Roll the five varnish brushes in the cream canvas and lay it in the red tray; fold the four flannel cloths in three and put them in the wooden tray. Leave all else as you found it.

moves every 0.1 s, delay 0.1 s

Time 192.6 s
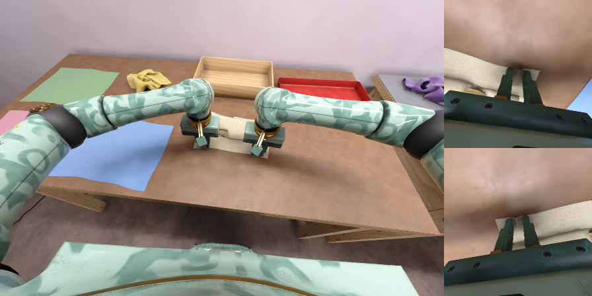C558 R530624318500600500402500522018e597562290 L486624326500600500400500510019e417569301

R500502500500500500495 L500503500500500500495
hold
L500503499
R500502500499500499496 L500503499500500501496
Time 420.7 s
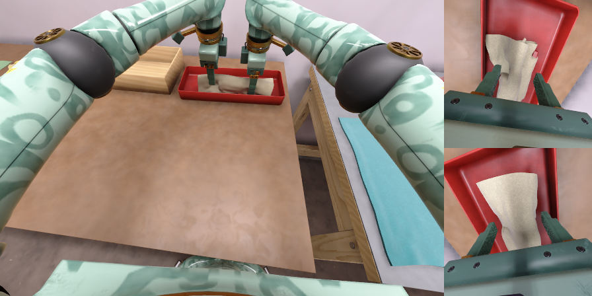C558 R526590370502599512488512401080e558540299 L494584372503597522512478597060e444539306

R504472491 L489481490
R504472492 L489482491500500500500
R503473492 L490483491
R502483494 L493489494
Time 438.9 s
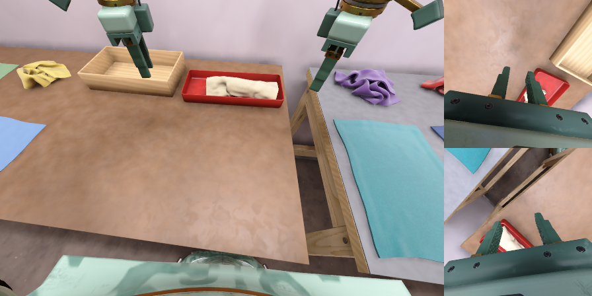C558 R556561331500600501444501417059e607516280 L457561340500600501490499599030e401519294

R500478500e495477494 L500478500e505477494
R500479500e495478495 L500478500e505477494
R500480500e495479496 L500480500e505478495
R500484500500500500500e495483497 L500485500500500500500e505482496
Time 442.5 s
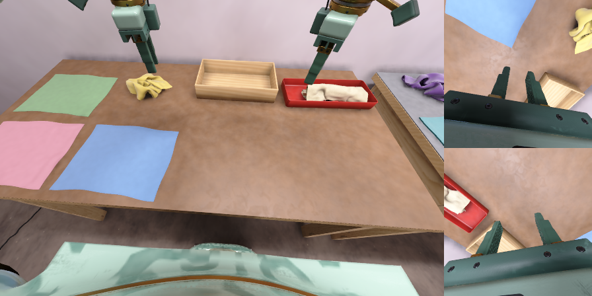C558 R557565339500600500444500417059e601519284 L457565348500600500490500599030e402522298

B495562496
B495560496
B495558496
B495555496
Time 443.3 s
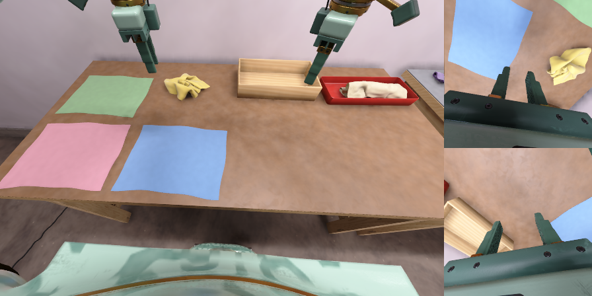C558 R556565339500600500444500417059e602519285 L457565348500600500490500599030e403522298

B497536498
B497532498
B497528498
B498523498
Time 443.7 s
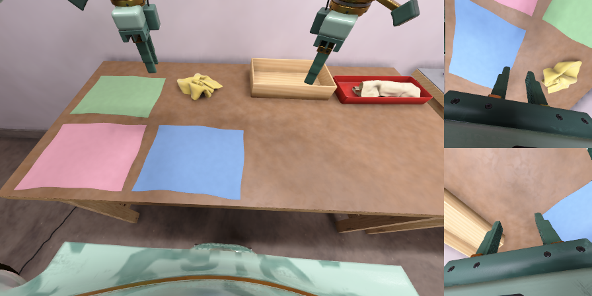C558 R557565339500600500444500417059e603519285 L457565348500600500490500599030e404522298

B499518499
B499513499
B499508500
hold
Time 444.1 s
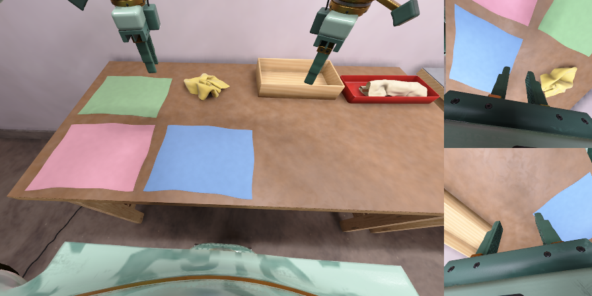C558 R557565339500600500444500417059e604519285 L457565348500600500490500599030e405522298

hold
hold
hold
hold
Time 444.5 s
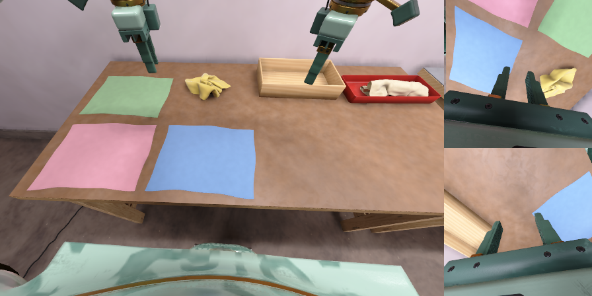C558 R556565339500600500444500417059e604519285 L457565348500600500490500599030e405522298

B500502500
B501510500
B502523500
B502532500
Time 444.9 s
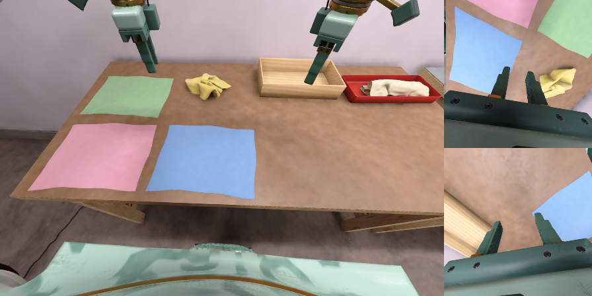C558 R556565339499600500444500417059e601519285 L457564348499600500490500599030e402522299

B501530500
B501518500
hold
hold
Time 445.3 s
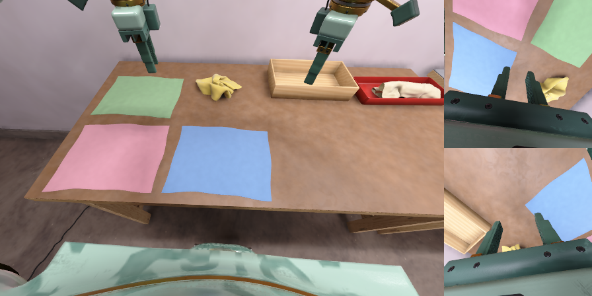C558 R557564339500600500444500417059e605519285 L457565348500600500490500599030e406522298

hold
hold
hold
hold
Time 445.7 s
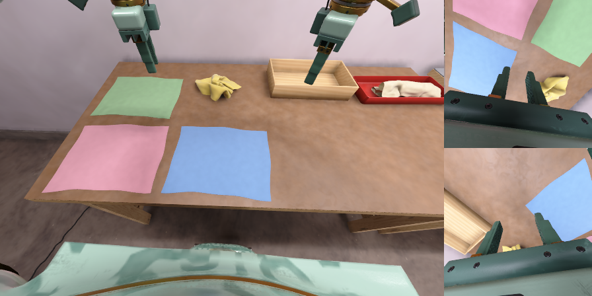C558 R557564339500600500444500417059e604519285 L457565348500600500490500599030e406522298

R494502493 L501504499
R486505485 L500509499
R478508479500499500500 L500513498
R473510476500498500496 L501513498500501500500
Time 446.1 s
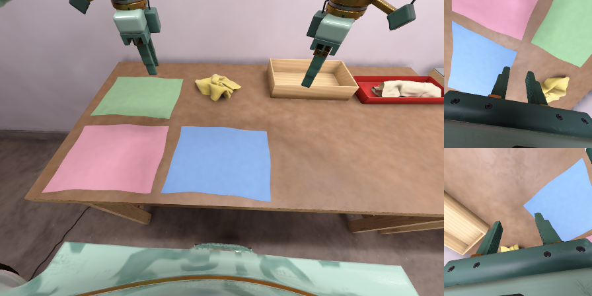C558 R553566335500600500444500417059e604519285 L457567348500600499489500599030e405524299

R467513473500497500500 L503515498500502500500
R463516471500495500496 L503518497500502500500
R460517471500494501500 L503520497500502500500
R459518473500493501497 L503521497500503500500
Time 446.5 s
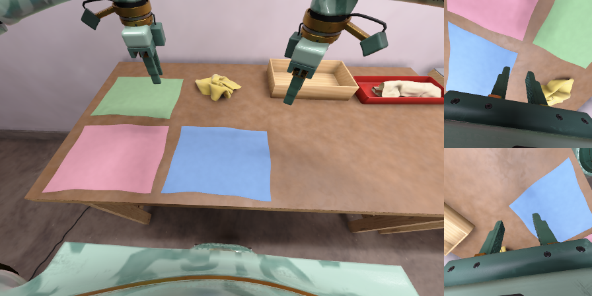C558 R539572324501600501449501414052e600519287 L458574347500600499492501600030e404528299

R459519474499493501500 L504522496501503500500
R458520475499493500496 L505524496501503500500
R458520476500493500500 L505525496500503500500
R458520477500493501497 L505525496500504500500
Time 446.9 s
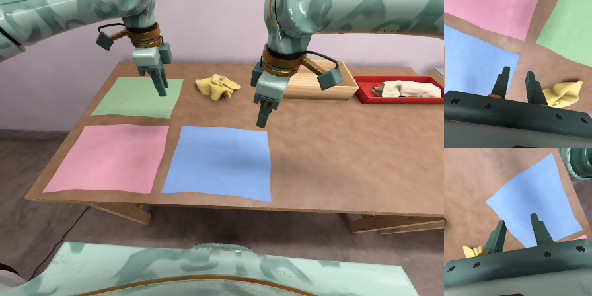C558 R524580315500600500457500410045e592521292 L460583346500600500496500600030e404532300

R458521478500492501500 L505525495500504500500
R457521478500492501497 L505525495500503500500
R457522479500492501500 L504526496500503500500
R457522481500492501497 L504526496500503500500
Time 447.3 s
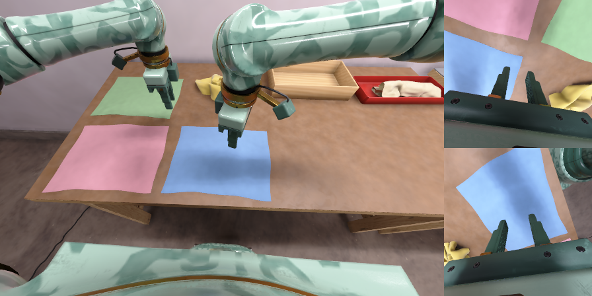C558 R504590304500600500468500405039e573526299 L462595344499600500501500600030e404541300

R457523482500493501500 L504525496500503500500
R457524482500493500496 L504524497501503499500
R457525483500492500500e458524502 L503523497
R457526485500492501500 L503522497500502500500
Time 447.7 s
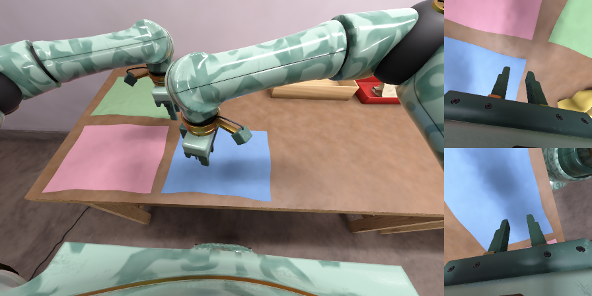C558 R486600297501600500479500402032e555534301 L464606343500600500506500600030e405547300

R458527487500493501500 L503521498500502500500
R460527489501493501500 L502519498
R463526491501494501500 L501517498
R468525494500496501497 L501514498
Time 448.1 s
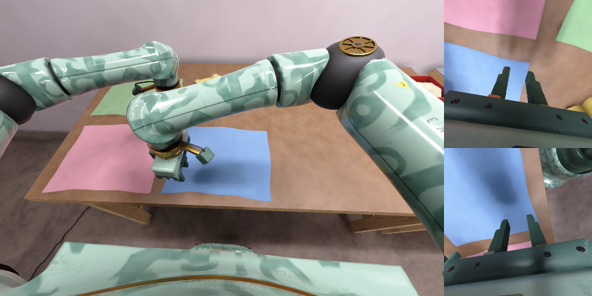C558 R469611291500600500489500401032e538544298 L465614342500600500508500600030e406552300

R475522498500498500497 L501512499500501500500
R482517500 L500510499
R490510501 L500506499
hold
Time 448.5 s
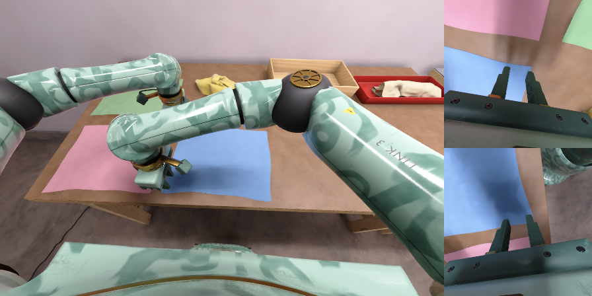C558 R459620290501600499492499400029e530550295 L465620342500600500509500600030e406554300

L501500500
hold
hold
hold
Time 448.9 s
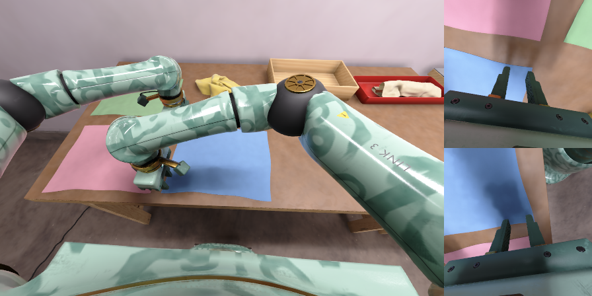C558 R459620290500600500492500400029e530550295 L465620342500600500509500600030e406555300

hold
hold
L500498499
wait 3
R499505499501500501500 L500503500
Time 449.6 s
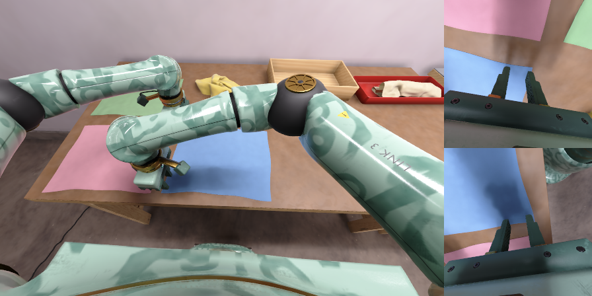C558 R459620291500600500492500400029e530550295 L465620342500600500509500600030e406554300

R498511498 L501507500
R499512498 L501508499
R500509499 L501508499
R500505500 L501508499
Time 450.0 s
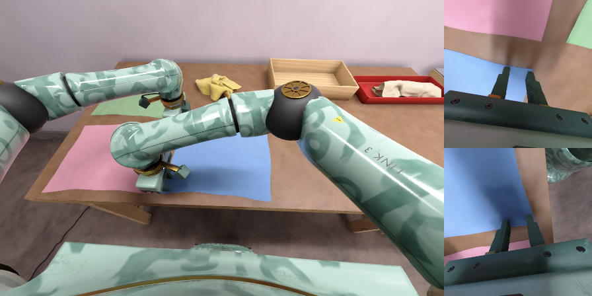C558 R458624290500600500492500400029e529552294 L465622342500600500509500600030e406556300

R500502500 L501507499
L500504500
hold
L499502500500499501500
R500502500500501500497
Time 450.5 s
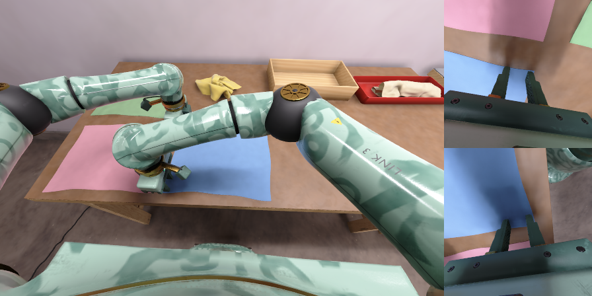C558 R458625290499600500492500400029e529553294 L465624342500600500508500600030e407557300

L500502500500500500500
hold
hold
R500501501500500500495 L499502500500500500494
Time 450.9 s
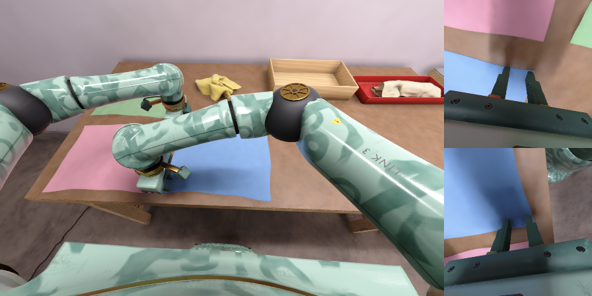C558 R458625290499600500491500400026e529553294 L465624342500600500508500600030e407557300

L499502499
R500502502500500500495 L499502498500500500494
hold
R501501502500500500495 L500502498500500500495
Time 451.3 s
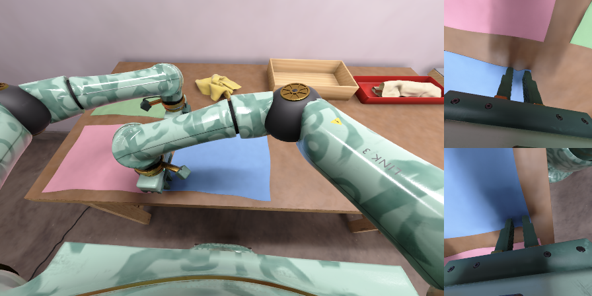C558 R458625291499600500491500400016e529553294 L465624342500600501508499600019e406557300

hold
R501502502500500500497 L500502498499500501496
hold
R501501502500500500497 L499502498500500500497
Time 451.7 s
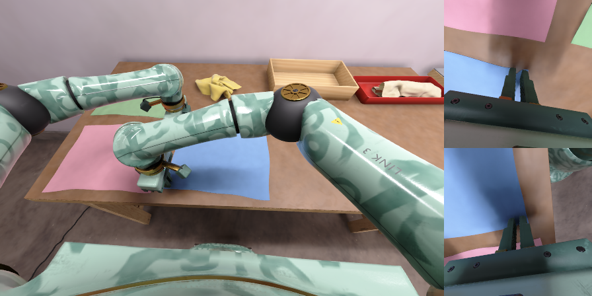C558 R458625291499600500492500400008e529553294 L465624342500600500508500600010e407557300

L499502498
R500502502 L499502498500500500497
hold
L500502498
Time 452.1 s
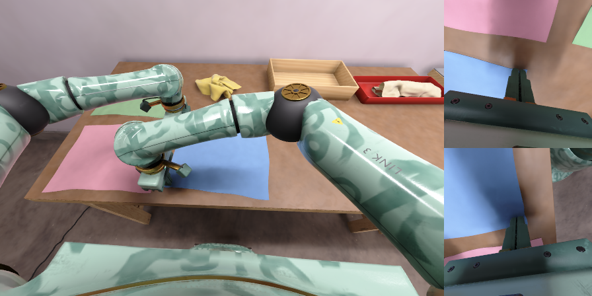C558 R458625292499600500491500400001e529553294 L465624341500600501508499600001e406557300

hold
R501501501
L499502498499500500504
hold
hold
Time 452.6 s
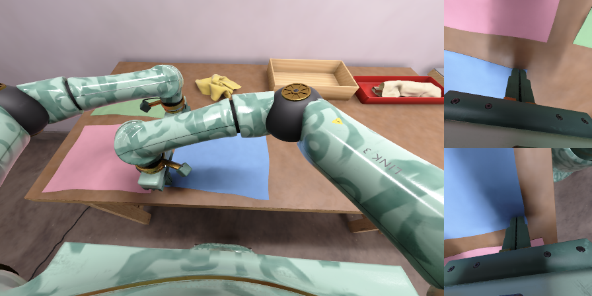C558 R458625292499600500492500400000e530553294 L465624341500600500508500600002e406557300

L500502499
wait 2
R506494500 L506495499
R512487499 L512488498
R517482499 L517482498
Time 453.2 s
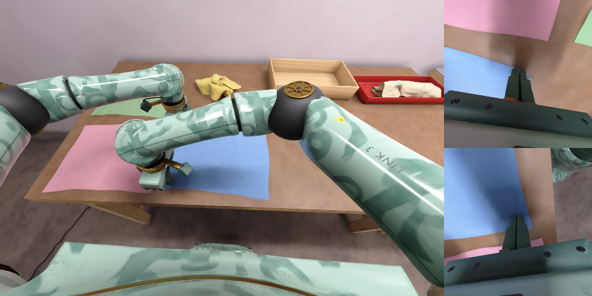C558 R461622292499600500492500400000e532551295 L468622340500600500509500600002e408556300

R517482498 L517482498
R511488499 L511488499
R504496499500500499500 L504496499
hold
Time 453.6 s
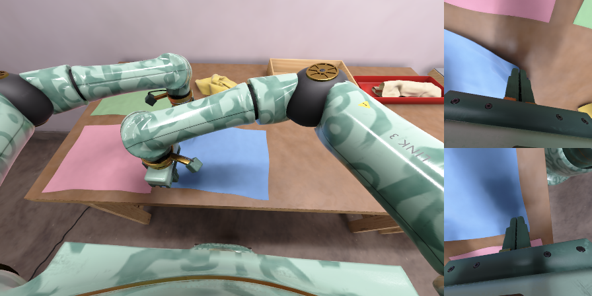C558 R465617291499600500491500400000e537547298 L472617340500600500508500600002e410553302

hold
R496501502500500500510 L496503500
R492503503500500500521 L491507500
R489504503 L488510501
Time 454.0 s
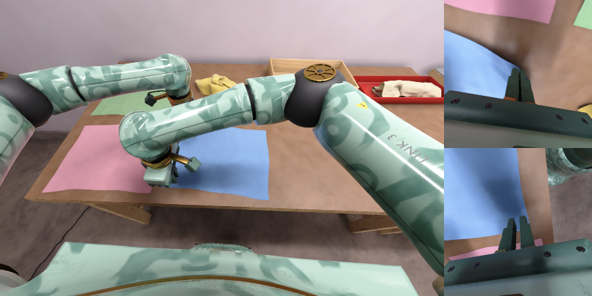C558 R464618292500600500492500400021e535548297 L470619340500600500508500600002e409554302

R489504504499500500511 L488510500
R489503504 L489509500
R490503504 L490508500
L493505500
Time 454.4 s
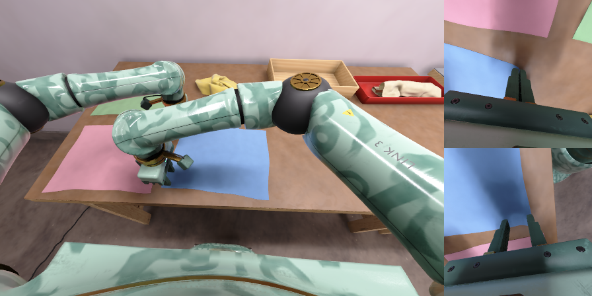C558 R459620294500600499492499400032e530550295 L466623340500600500508500600002e406556300

R498500500
hold
R500500500
R500500500
R500502500
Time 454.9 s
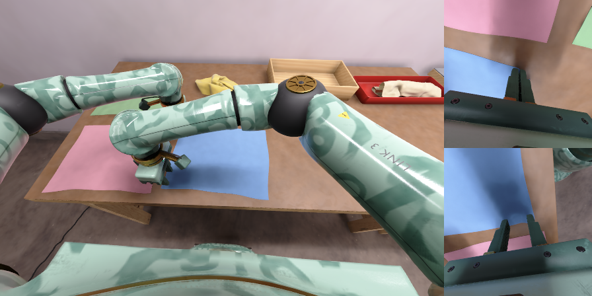C558 R459620294500600499492499400032e530550295 L465623340500600500508500600002e406557299

R499505499
R498507499
R498508499
R499508499
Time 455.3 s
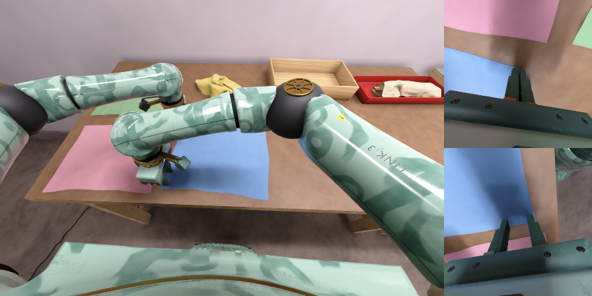C558 R458622294500600499491499400032e529552294 L465623340500600500508500600002e406557299

R500509499
R500507499
hold
R500503500500500500494
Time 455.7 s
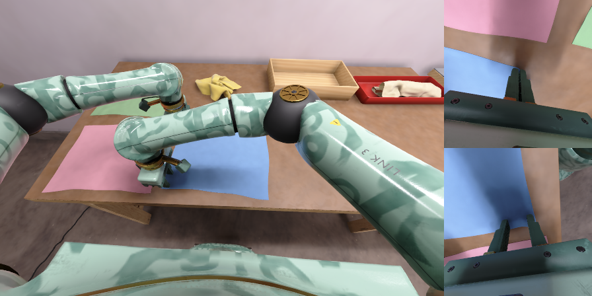C558 R458625294499600499492499400032e529554294 L465623341500600500508500600002e406557300

hold
R500503501
R500503501499500500494
R500503502 L500500500
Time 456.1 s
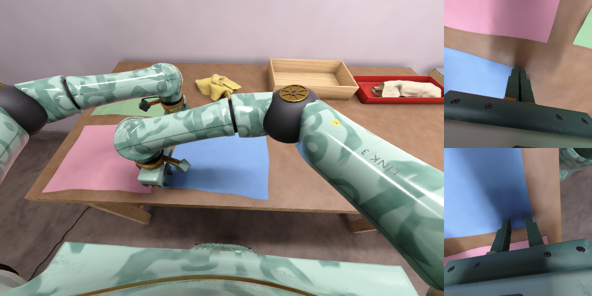C558 R458625294499600499492499400026e529554294 L465623340500600500508500600002e406557300

R501503502500500500494
hold
R501503501500500500495
R501503502
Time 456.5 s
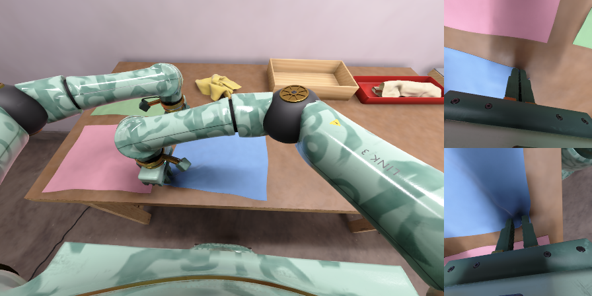C558 R458625295499600499492499400011e529554294 L465623340500600500508500600002e406557300

R501503502500500500497
R501503502
R501503502500500500497
hold
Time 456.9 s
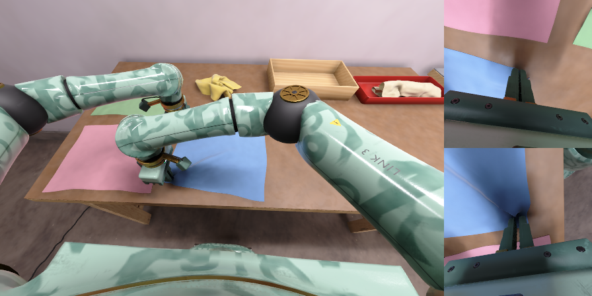C558 R458625296499600499492499400002e529554294 L465623340500600500509500600002e406557300

hold
R500504500
R500504500500501500497
hold
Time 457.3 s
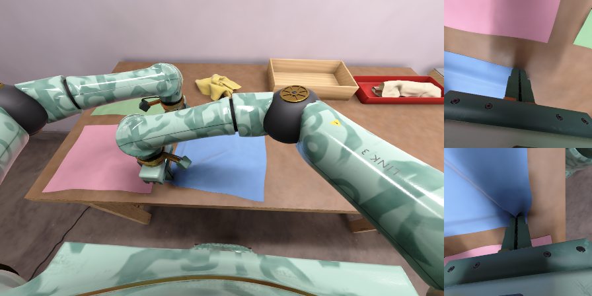C558 R458625296499600499491499400002e529554294 L465623340500600500509500600002e406557300

hold
R505496500500500500504 L505496501
R510488500500501500500 L510491501
R514482498 L514485500501501500500
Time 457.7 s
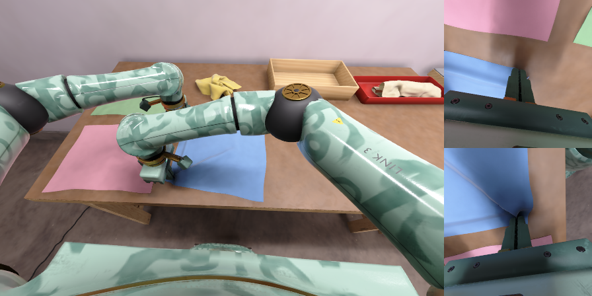C558 R460622296499600500491500400002e531552295 L467622340500600500509500600002e407556300

R516480497499502500500 L516482499
R517479497 L518479499500502500500
R519478498500501499500 L520478499
R520477497500502499500 L521476499500501500500
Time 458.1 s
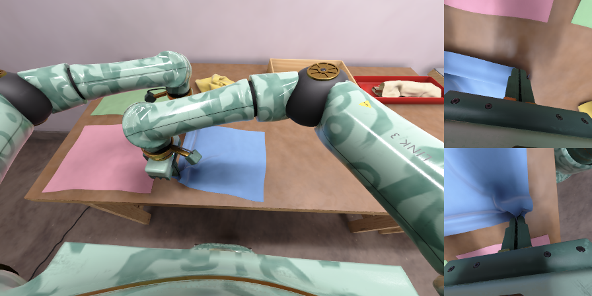C558 R467614296499600500489500401002e539545298 L474614340500600500511501599002e411551303

R521476497 L522475499501501500500
R523475497499501500500 L523474499
R524475497499501500500 L524474498500501500500
R524474497500502500500 L525474498500502500500
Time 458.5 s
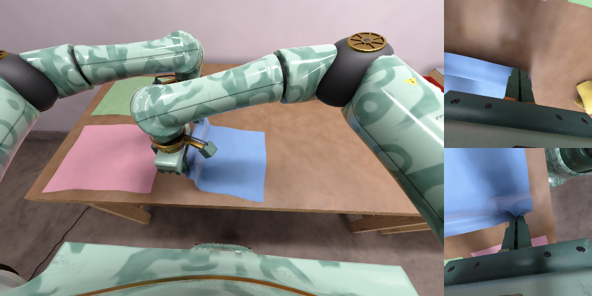C558 R476604295499600500487500401002e548537301 L483604339499600500512500599002e418545306

R523474496 L525473498
R523474496 L524473499500501499500
R523474497499502499500 L524473499500501499500
R524475496 L524474498
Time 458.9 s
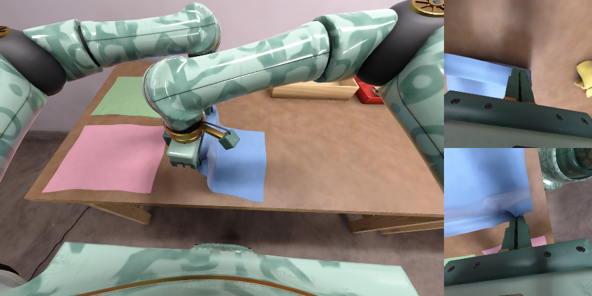C558 R485595294499600501486501401002e556530301 L492594338500600499514501599002e425540308

R524475495 L525474497
R524476495 L524475497501500500500
R523478495 L523477497
R520479495 L522479497
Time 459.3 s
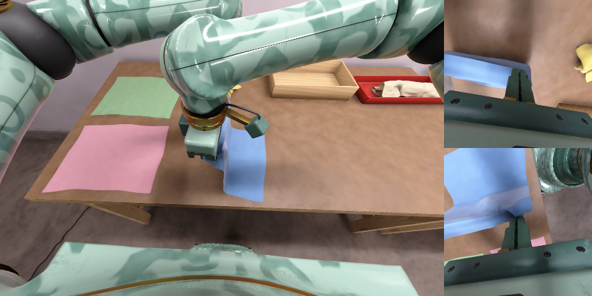C558 R496583293499600501484501401002e568520299 L502583336499600500515500599002e435532308

R519481496e518489494 L520480498
R517483496e517493495 L517482498
R515486496e516493495 L516485498
R514498496 L515498498
